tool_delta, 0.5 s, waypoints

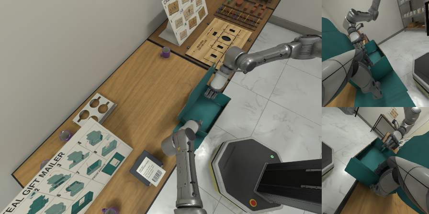R 272 775 426, -5 100 5, -59 1 -81, 21, tips 16 37 132, 24 73 134, 6 73 134, -11 74 131. L 149 783 202, 25 96 11, -58 24 -78, 29, tips 15 -19 122, 16 -82 123, 6 -47 80, -11 -43 71. Base. Camera 1548, -4 91 41, 100 4 0

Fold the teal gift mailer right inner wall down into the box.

R500497505500500498482t498517494i499488497m500495499r500496499 L500502507499502499501t500500500i500499500m501499502r500500502 B500500500
